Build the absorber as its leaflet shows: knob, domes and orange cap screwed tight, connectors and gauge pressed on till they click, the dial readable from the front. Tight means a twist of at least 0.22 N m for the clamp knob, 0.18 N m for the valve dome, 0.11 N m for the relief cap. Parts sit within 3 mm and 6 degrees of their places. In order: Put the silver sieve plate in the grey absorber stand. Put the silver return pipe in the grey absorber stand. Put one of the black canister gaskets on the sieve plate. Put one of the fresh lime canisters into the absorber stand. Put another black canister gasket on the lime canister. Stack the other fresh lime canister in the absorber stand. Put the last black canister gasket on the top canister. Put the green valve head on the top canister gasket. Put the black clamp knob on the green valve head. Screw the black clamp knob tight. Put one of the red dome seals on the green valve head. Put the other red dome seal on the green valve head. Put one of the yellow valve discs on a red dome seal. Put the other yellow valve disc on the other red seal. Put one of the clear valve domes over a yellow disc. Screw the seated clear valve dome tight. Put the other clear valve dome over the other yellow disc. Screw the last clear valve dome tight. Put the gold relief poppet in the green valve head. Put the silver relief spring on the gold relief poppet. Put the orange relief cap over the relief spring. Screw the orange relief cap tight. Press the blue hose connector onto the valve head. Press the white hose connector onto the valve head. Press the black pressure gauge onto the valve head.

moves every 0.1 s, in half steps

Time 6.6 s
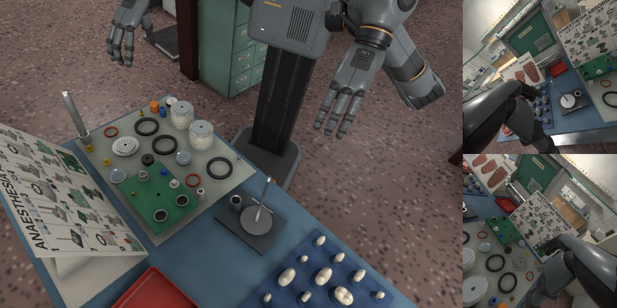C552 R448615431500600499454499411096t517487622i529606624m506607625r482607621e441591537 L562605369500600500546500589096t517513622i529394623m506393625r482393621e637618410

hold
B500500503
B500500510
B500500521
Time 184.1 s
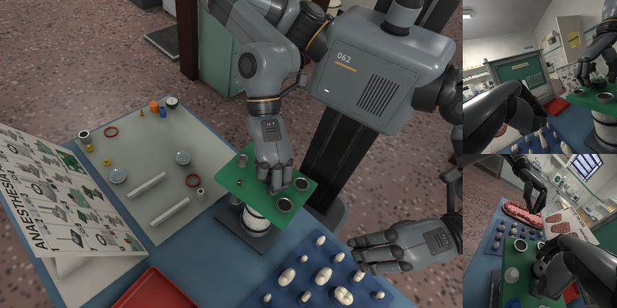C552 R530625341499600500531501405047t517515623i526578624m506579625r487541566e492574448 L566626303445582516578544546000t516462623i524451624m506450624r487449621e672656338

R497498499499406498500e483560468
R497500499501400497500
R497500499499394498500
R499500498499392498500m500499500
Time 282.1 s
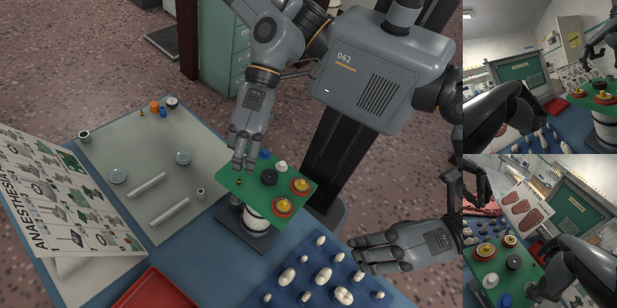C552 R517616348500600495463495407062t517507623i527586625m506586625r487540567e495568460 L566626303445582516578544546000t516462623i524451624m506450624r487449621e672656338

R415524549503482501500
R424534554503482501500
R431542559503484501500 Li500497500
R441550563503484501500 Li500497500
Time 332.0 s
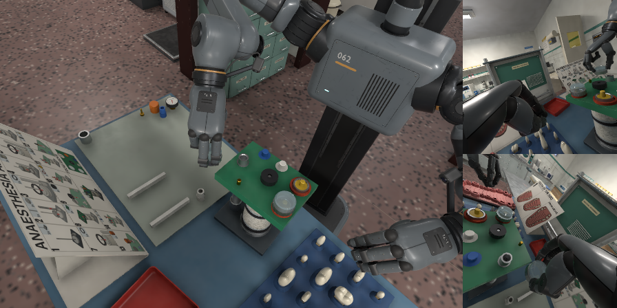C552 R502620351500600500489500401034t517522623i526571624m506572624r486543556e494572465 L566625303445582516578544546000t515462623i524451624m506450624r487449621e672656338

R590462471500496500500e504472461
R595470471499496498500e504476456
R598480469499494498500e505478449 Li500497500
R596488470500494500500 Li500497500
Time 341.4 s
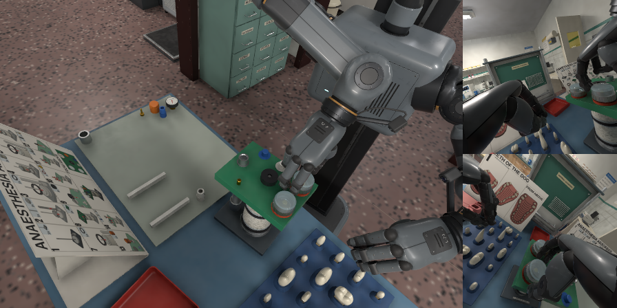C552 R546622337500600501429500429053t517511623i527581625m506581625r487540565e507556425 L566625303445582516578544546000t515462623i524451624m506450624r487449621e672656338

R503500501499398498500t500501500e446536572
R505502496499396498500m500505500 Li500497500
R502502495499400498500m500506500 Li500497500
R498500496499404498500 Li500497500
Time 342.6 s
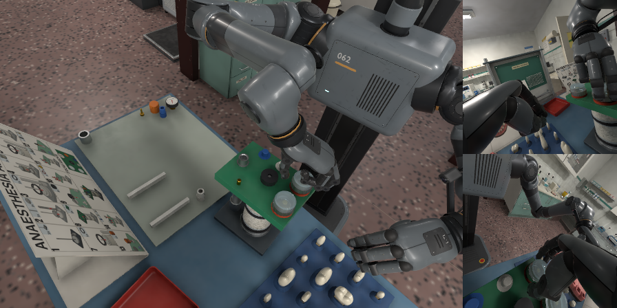C552 R546622338500600500599500486049t517514623i526579625m506580624r487540567e495588420 L566625303445582516578544546000t515462623i524451624m506450624r487449621e672656338

R502500499502434499500t500505500i500495500m500495500 Li500497500
R502498499500474500500t500504500i500495500m500495500 Li500497500
R499498503500494500500t500504500i500495500m500495500 Li500498500
Rt500503500i500495500m500495500
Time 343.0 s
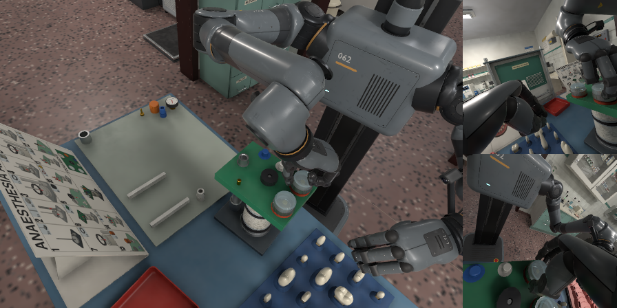C552 R546622337500600500599500516038t517519623i526574625m506574625r487540567e498589413 L566626303445582516577544546000t515462623i524451624m506450624r487449621e672656338

R498500501500502500500t500504500i500501500m500501500
R500500500500534500500t500501500i500499500m500499500 Li500497500
R500500500501576502500t501506499i500496499m500497499r500500499 Li500497500
R500500504500596500500t501511498i499493499m500494498r500500497e468470582 Li500497500
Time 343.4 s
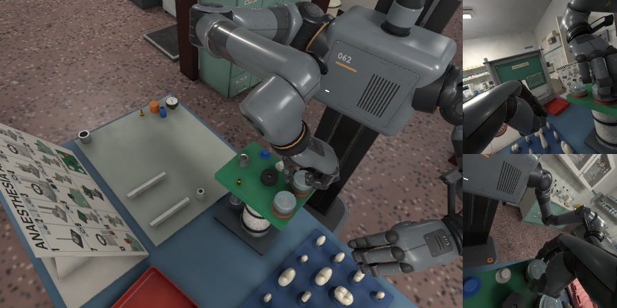C552 R546622337499600500599501489037t516520624i526573625m506574625r487540566e495588419 L566626303445582516578544546000t515462623i524451624m506450624r487449621e672656338

R500500504499600498500t501512498i499492499m500493498 Li500497500
R501500502499600498500t501511498i499492499m500492498r500500497 Li500497500
R500500500500598500500r500500497 Li500497500
R498500501500596500500t502511498r500500497e507448548 Li500497500
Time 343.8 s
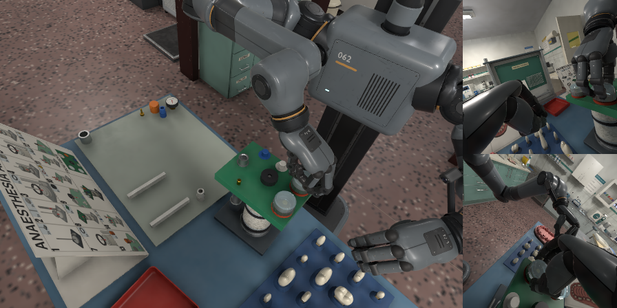C552 R547622337499600501566501424034t516522623i526572625m506573624r487540563e492579435 L566625303445582516577544546000t515462623i524451624m506450624r487449621e672655338

R498500501500594500500r500500497 Li500497500
R499500503500594500500r500500497 Li500497500
R499500503498598501500 Li500497500
R498500501498602501500i499492498r500501498 Li500497500
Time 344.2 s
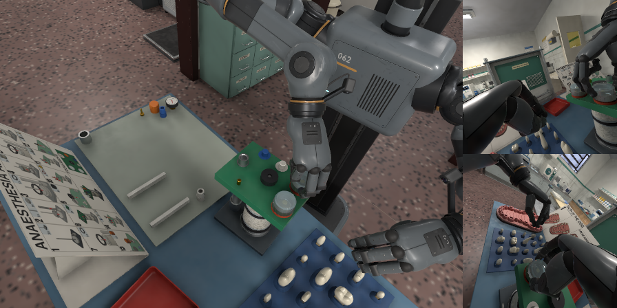C552 R547622337500600501500501400034t517523623i526572625m506573625r487540559e494571437 L566626303445582516577544546000t515462623i524451624m506450624r487449621e672656338

R498500501501602502500e532464445 Li500497500
R498500501501604502500 Li500497500
R496500502501602502500r500501499e551464425 Li500497500
R496500500501602502500 Li500498500
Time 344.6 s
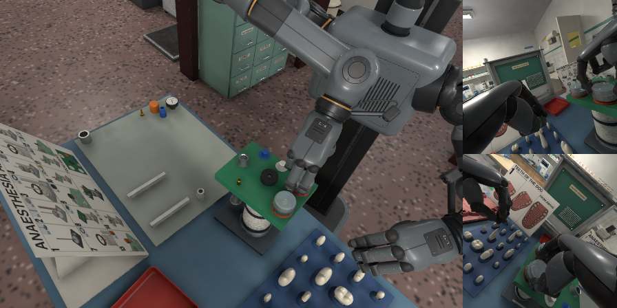C552 R547622337501600500430501429034t518522623i526572625m506572624r487541558e503563423 L566626303445582516577544546000t515462623i524451624m506450624r487449621e672656338

R496500502501602502500
R496500502501602502500t500506499i500497499m500497499e570472432
R496502502502600504500t500501500i500501500m500501500r500499501e594444447 Li500497500
R497500504502576504500t500500499i500502500m500502500e589440469 Li500497500
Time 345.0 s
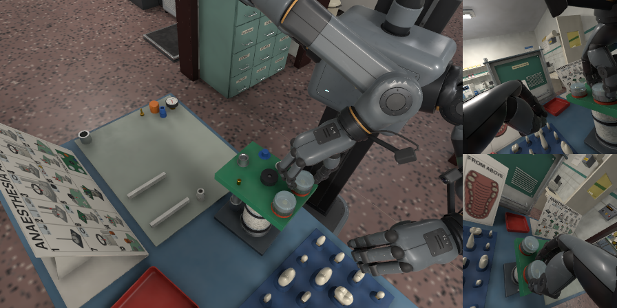C552 R547622337501600500400501496035t518520624i526571624m506572624r487542557e518556409 L566626303445582516578544546000t515462623i524451624m506450624r487449621e672655338

R497500504501536502500t500500499i500503501m500503501e551462491 Li500497500
Rt500499500i500503500m500503500 Li500497500
R496502500500500500500t500498500i500503500m500503500 Li500497500
R497500499500478500500t500494501i501507500m500507500r500500503 Li500497500
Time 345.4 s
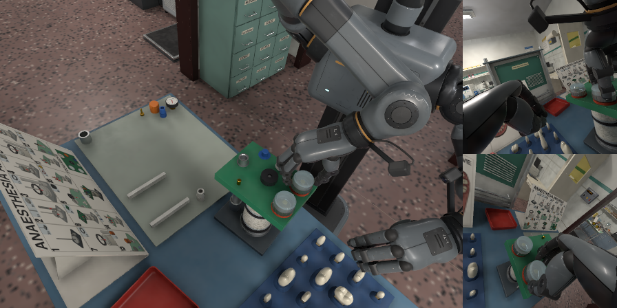C552 R546622337500600500401500513041t517517623i526575625m506575625r487541558e525551408 L566625303445582516578544546000t515462623i524451624m506450624r487449621e672655338

R502500499500438500500t500494500r500499505e468494540 Li500497500
R503500501499408498500t500494500r500499506e441506557 Li500497500
R500498504499400498500t500498500r500500505 Li500497500
R499500503499400498500 Li500497500
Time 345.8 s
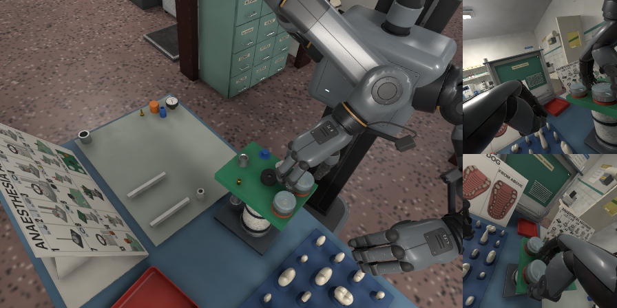C552 R546622337500600501410500456054t517511623i527581625m506581625r487540564e514552418 L566625303445582516577544546000t515462623i524451624m506450624r487449621e672656338

R501500502499398498500t500502500r500500502 Li500497500
R504500498499396498500e438536576 Li500497500
R504500498498398496500 Li500497500
R503502496499400498500m500506501r500500501e459536559 Li500498500
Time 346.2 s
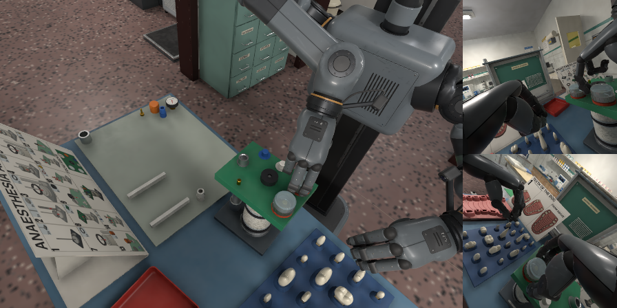C552 R546622338500600501465500406050t517512624i527581625m506577624r487540566e501559434 L566625304445582516578544545000t515462623i524451624m506450624r487449621e672656338

R501502493499402498500m500506501
R498500496499406498500
R498498501498410496500m500500499 Li500497500
R498498501498410496500m500499500e472566487 Li500497500
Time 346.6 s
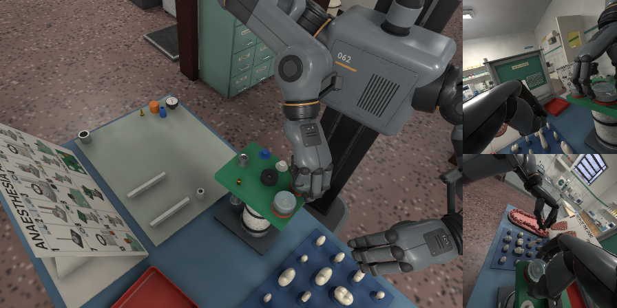C552 R546623337499600500534501406052t517513623i527581625m506582625r487540567e496567439 L566626303445582516577544546000t515462623i524451624m506450624r487449621e672656338

R499498498499406498500m500499500e474580464 Li500497500
R496500497502402499500 Li500497500
R499498498502400499500 Li500497500
R502498499501398497500t499503500i500497500m500497500 Li500497500
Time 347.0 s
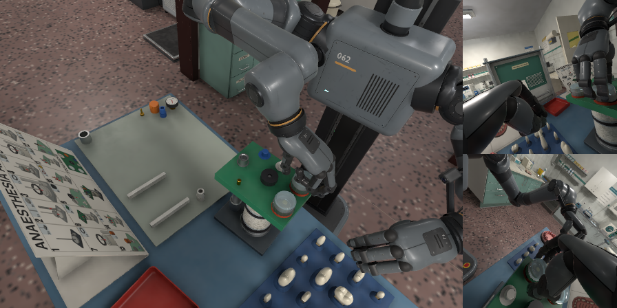C552 R546623337499600500583501444052t517513623i527581625m506581625r487540567e493581429 L566626303445582516578544546000t515462623i524451624m506450624r487449621e672656338

R503498501501398497500t499505500i500495500m500495500 Li500497500
R500500500501404497500m500495500e534526418 Li500497500
R500500500502440499500t500504500i500495500m500495500 Li500497500
Rt500504500i500495500m500495500 Li500497500
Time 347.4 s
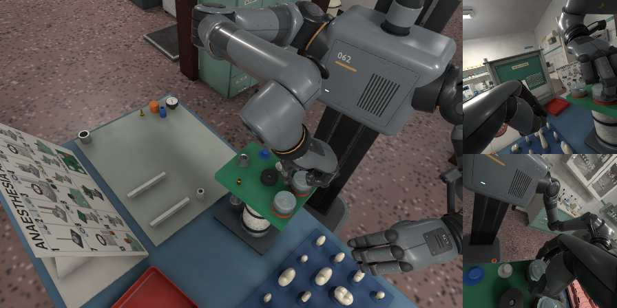C552 R546623337501600500599499511043t516517624i526577625m506576625r487540567e498587414 L566625303445582516578544546000t515462623i524451624m506450624r487449621e672655338

Rt500504500i500495500m500495500 Li500497500
R499500503500500500500t500504500i499495500m500494500 Li500497500
Rt501500500i500499500m500500499 Li500497500
R497500499500506500500t501504499i500497499m500497498r500500499 Li500497500
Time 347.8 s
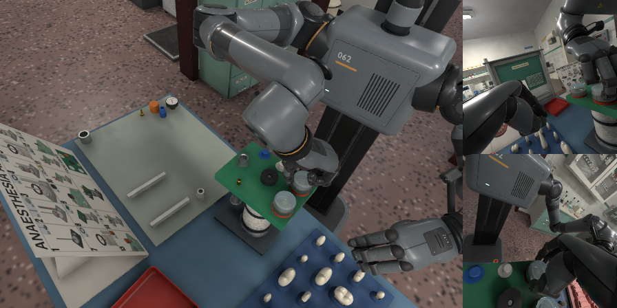C552 R546623337500600500599500515037t516520624i526572625m506573625r487540567e498588413 L566625303445582516577544546000t515462623i524451624m506450624r487449621e672655338

R498500501501542502500t501509498i500495499m500495498r500500497 Li500498500
R498500501501582502500t501511498m500493498e469478570
R499500503500598500500t500511498i499493499r500500497
R498500501497600499500m500493498r500500497e480458585 Li500497500
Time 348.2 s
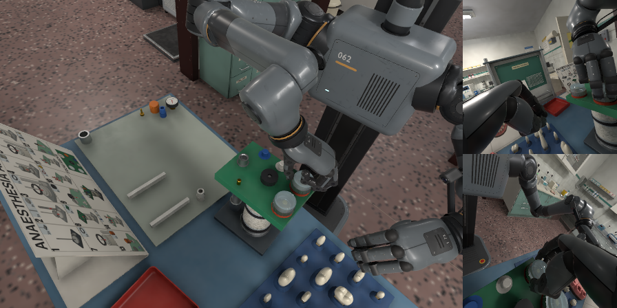C552 R546623337499600501597501475035t517522623i526573625m506573624r487540564e493584425 L566625303445582516577544546000t515462623i524451624m506450624r487449621e672655338

R500500500497600499500r500500497 Li500497500
R500500500500598500500r500500497 Li500497500
R498500501500594500500r500500497 Li500497500
R498500501500592500500 Li500497500
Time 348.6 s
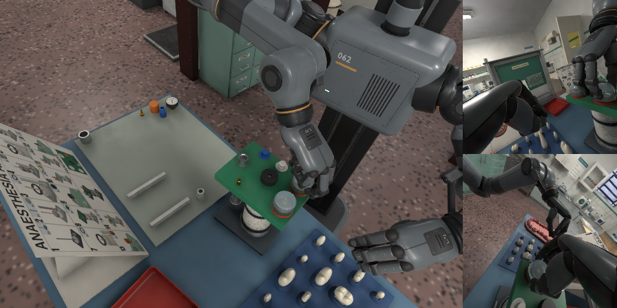C552 R547623337499600501548501412035t516522623i526572625m506573624r487540560e493573438 L566625303445582516577544546000t515462623i524451624m506450624r487449621e672656338

R498500501500594500500r500501497 Li500497500
R498500501498596501500e519464484 Li500497500
R496500502498598501500 Li500497500
R496500502501600502500r500501499 Li500497500
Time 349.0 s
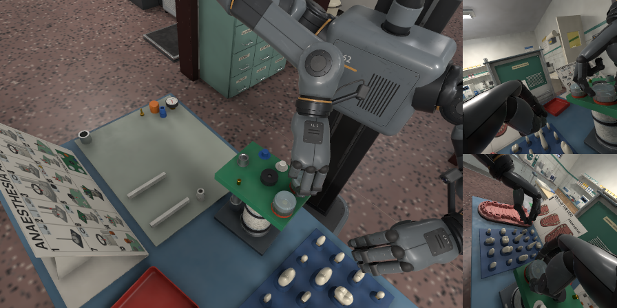C552 R547623337501600500478500402035t517522623i526573625m506573624r487541557e497566435 L566625303445582516577544546000t515462623i524451624m506450624r487449621e672655338

R496500500501602502500e545462432 Li500497500
R496500500501602502500 Li500497500
R495500503501602502500t500509499i500494499m500495499r500501499 Li500497500
R495500503501602502500t500510498e564476425 Li500497500
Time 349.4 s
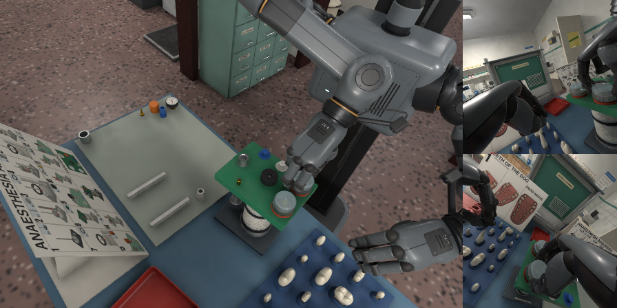C552 R547623337501600500417501445035t517521623i526572625m506572624r487542557e508559419 L567626303445582516577544546000t515462623i524451624m506450624r487449621e672656338

R495500503501600502500t500505499i500497499m500498499 Li500497500
R495502504503600501500t500501500i500501500m500501500r500499501e579470443 Li500498500
R497502504503572501500t500501500i500502500m500502500e575460467
R499500503501530502500t500500499i500503501m500503501e546470489
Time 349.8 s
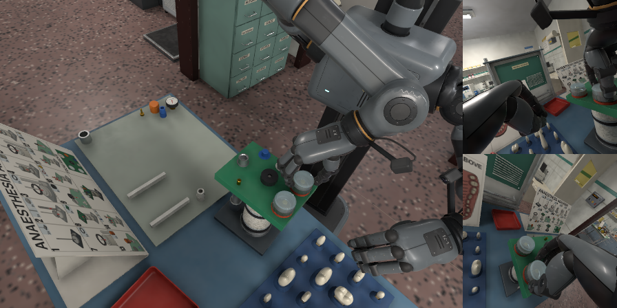C552 R547623337500600500400500510038t517518624i526572625m506572624r487542557e523553408 L566626303445582516578544546000t515462623i524451624m506450624r487449621e672656338

Rt500499500i500503500m500503500 Li500497500
R496500500500502500500t500498500i500504500m500504500 Li500497500
R497502499500476500500t500494500i501507500m500507500r500499504 Li500497500
R500502500500434500500t501494500r500499505e463494539 Li500497500
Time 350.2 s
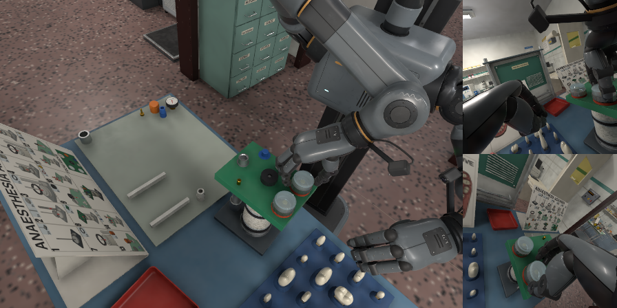C552 R546623337500600500400500506045t517515623i526577625m506577624r487541558e524551409 L566626303445582516578544546000t515462623i524451624m506450624r487449621e672656338

R501500502499406498500r500498506e439508558 Li500497500
R502498504499400498500t500499500r500499506 Li500497500
R502500504499398498500 Li500497500
R503500501499398498500 Li500497500
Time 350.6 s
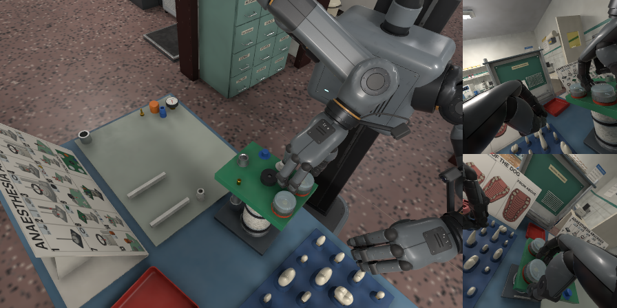C552 R546623337500600501421500438053t517511623i527580625m506581624r487540565e510555422 L566625304445582516578544546000t515462623i524451624m506450624r487449621e672656338

R502500499499400498500t500501500e442534574 Li500497500
R504500498499398498500 Li500497500
R502502495499398498500m500506501r500500501 Li500497500
R501502493499400498500m500507501e469532543 Li500497500
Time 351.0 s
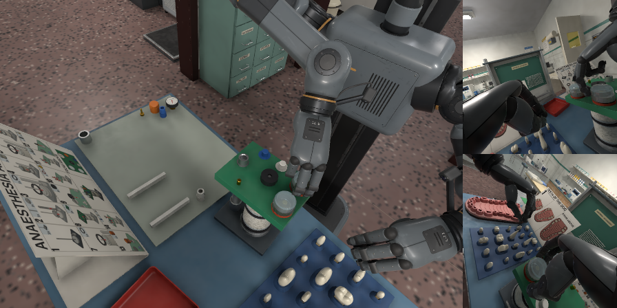C552 R547623338499600501485500401052t517512623i527581625m506580624r487540566e499562437 L566625304445582516578544546000t515462623i524451624m506450624r487449621e672656338

R498500496499406498500m500503500 Li500497500
R498498501498410496500m500501500e479540503 Li500497500
R500498500499410498500m500499500e469576481 Li500498500
R499498498501406497500e472590460
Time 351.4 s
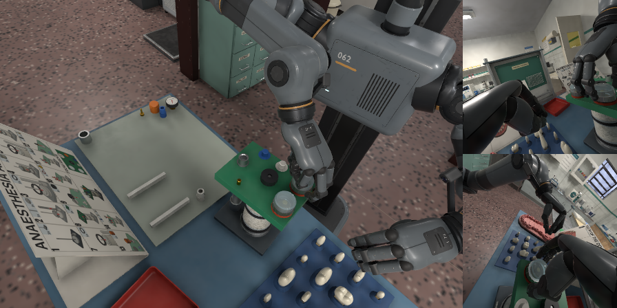C552 R547623338499600500552500415053t517512623i527581625m506582625r487540567e494572438 L566625304445582516577544546000t515462623i524451624m506450624r487449621e672656338

R496500497501402497500
R499500498501400497500m500499500 Li500497500
R503498501502398499500t500504500i500496500m500496500 Li500497500
R503498501502398499500t500505500i500495500m500495500e530532413 Li500497500
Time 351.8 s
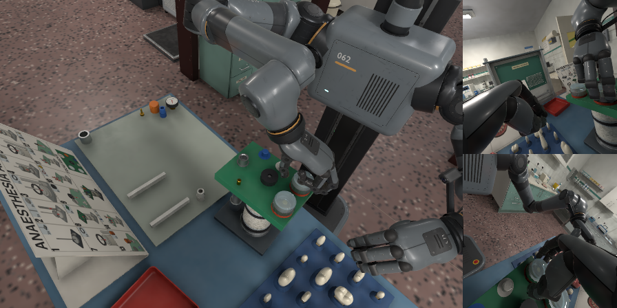C552 R546623337499600500596501473051t517513623i527580625m506581625r487540567e493586424 L566626303445582516578544546000t515462623i524451624m506450624r487449621e672656338

R502498499502410499500t500505500i500495500m500495500 Li500497500
R502500499502448499500t500504500i499494500m500495500 Li500497500
Rt500504500i499494499m500495500 Li500497500
Ri499494499m500495500 Li500497500
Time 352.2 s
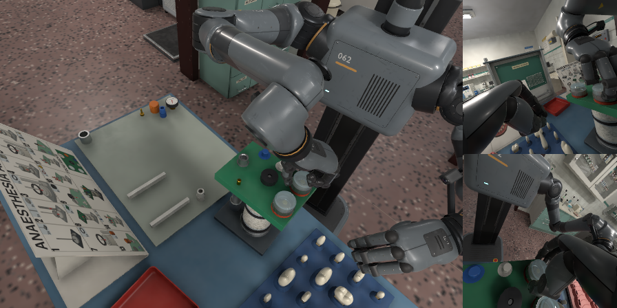C552 R546623337500600500599500514039t517518623i526574625m506574625r487540567e498589413 L566626303445582516578544546000t515462623i524451624m506450624r487449621e672656338

R499498503t500503500i500499500m500495500 Li500497500
Rt499500500m500500499 Li500497500
R498500501500512500500t500504500i500498500m500498499r500500499 Li500497500
R498500501500550500500t501508499i500494499m500495498r500500497e478488543 Li500497500
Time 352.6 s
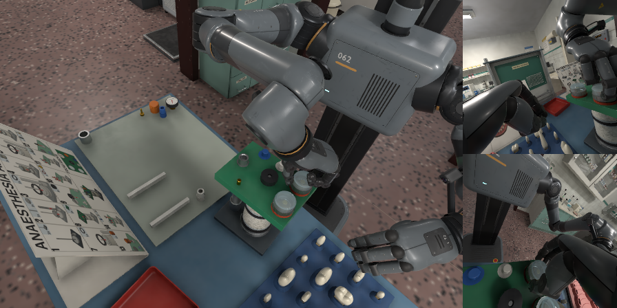C552 R546623337500600500599500513038t517519623i526573625m506573625r487540567e498589414 L566626303445582516577544546000t515462623i524451624m506450624r487449621e672656338

R498500501500586500500t501513498i499492498m500493498 Li500497500
R499498503500598500500r500500497e471466584 Li500497500
R499498503500600500500t501512498i499491498m500492498r500500497 Li500497500
R500500500500600500500t502511498r500500497 Li500498500
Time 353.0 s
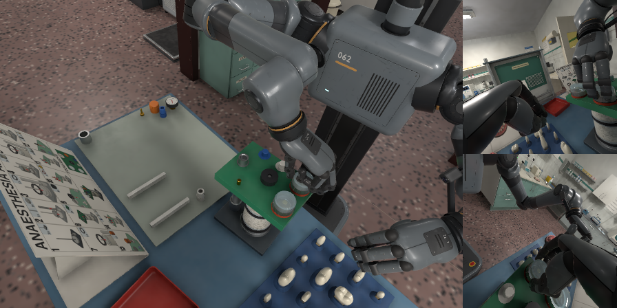C552 R546623337499600501584501446035t516522623i526573625m506573624r487540563e492582430 L566625303445582516577544546000t515462623i524451624m506450624r487449621e672655338

R500498500497598499500r500500497
R498498501497594499500r500500497e509450542
R498500501500592500500 Li500497500
R498500501500594500500r500501497 Li500497500
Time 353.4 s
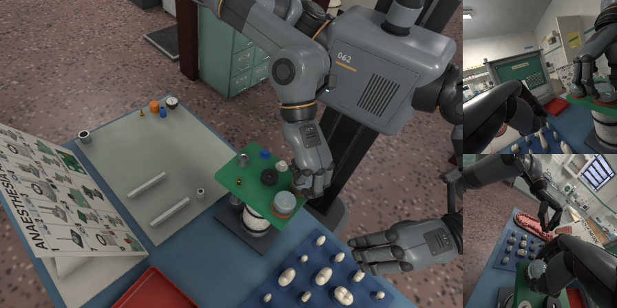C552 R547623337500600501528501404034t517522624i526572625m506572624r487540559e493572438 L566626303445582516577544546000t515462623i524451624m506450624r487449621e672656338

R498500501498598501500 Li500497500
R498500501498600501500 Li500497500
R498500501501602502500r500501499e537462438 Li500497500
R498500501501604502500 Li500497500
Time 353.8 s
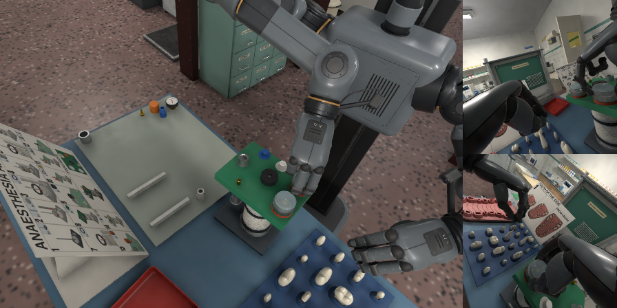C552 R547623337501600500464500407034t517522624i526572625m506572624r487541557e499566430 L566626303445582516578544546000t515462623i524451624m506450624r487449621e672655338

R496500500501602502500 Li500497500
R496500500501600502500r500501499e560472425 Li500497500
R496500502501602502500t500510498i499494499m500495499 Li500497500
R496500502501602502500t500505500i500498500m500499500r500501500e571472435 Li500497500
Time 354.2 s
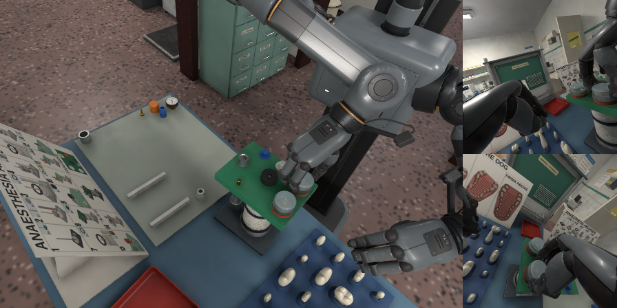C552 R547623337500600500406500467034t518520624i526571624m506571624r486542556e511560414 L566626303445582516578544546000t515462623i524451624m506450624r487449621e672656338

R496500502501596502500t500501500i500501500m500502500r500499501e586452453 Li500497500
R497500504501560502500t499500500i500502500m500502500e564460476 Li500497500
Rt500500499i500503500m500503500 Li500497500
Rt500499500i500504500m500503500 Li500497500
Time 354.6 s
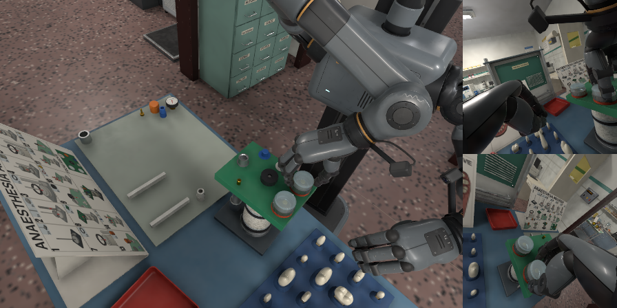C552 R547623337500600500401500513038t517518624i526573625m506573624r487541557e523553407 L567625303445582516577544546000t515462623i524451624m506450624r487449621e672656338

R496502500500496500500t500496500i501506500m500506500r500500501e491508500 Li500498500
R500502500500464500500t500494500i501507500m500507500r500499505
R502502499500424500500t500494500r500499505
R501498502499404498500t500497500r500499506 Li500497500
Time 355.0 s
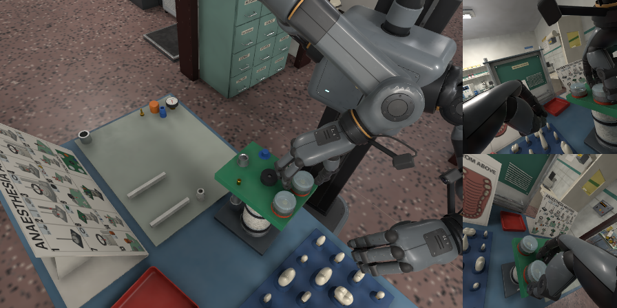C552 R546623337500600500401500485051t517512624i527580625m506580624r487540561e518554411 L566626303445582516578544546000t515462623i524451624m506450624r487449621e672656338

R500498504499400498500r500500505e434512571 Li500497500
R502500504499398498500t500501500r500500504 Li500497500
R502502499499398498500 Li500497500
R501500497499400498500e447534576 Li500497500
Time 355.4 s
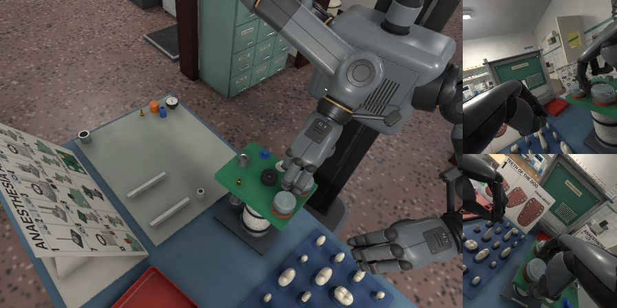C552 R546623338499600501438500421051t517512624i527581625m506577624r487540566e504559427 L566625304445582516578544546000t515462623i524451624m506450624r487449621e672655338

R505500497499400498500 Li500497500
R502504495501400497500m500507501 Li500497500
R501504493501402497500m500507501e474530539 L502502495i500497500
R496498497498408496500m500502501 Li500497500
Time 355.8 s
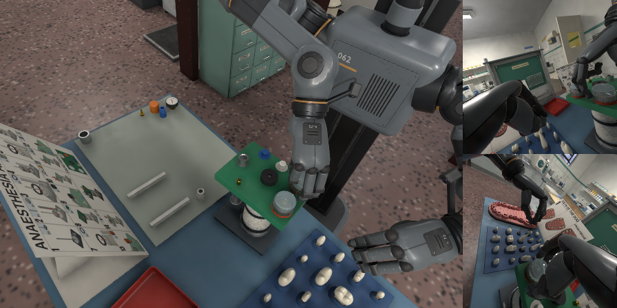C552 R547623337499600501499501400053t517512624i527581625m506581624r487540566e496566438 L566626303445582516577544546000t515462623i524451624m506450624r487449621e672656338

R498496501498412496500m500499500e481538502 Li500497500
R498498501499410498500e476566478 Li500497500
R499500498502406499500 Li500497500
R499500498502402499500 Li500497500
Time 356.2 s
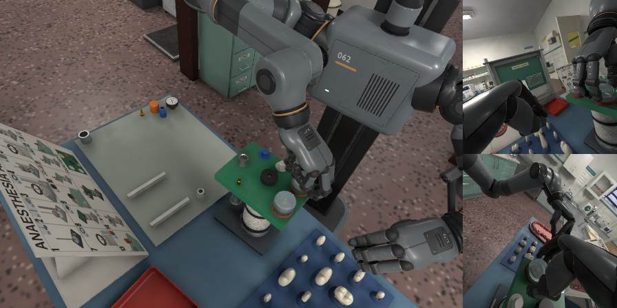C552 R546623338499600500563501422053t517512624i527581625m506581625r487540566e492577435 L567625304445582516577544546000t515462623i524451624m506450624r487449621e672656338

R502498499501400497500 L499500498i500497500
R503498501501398497500t500505500i500495500m500495500 Li500497500
R502498499502398499500e532530412 Li500498500
R502500499504422498500i500495500m500495500
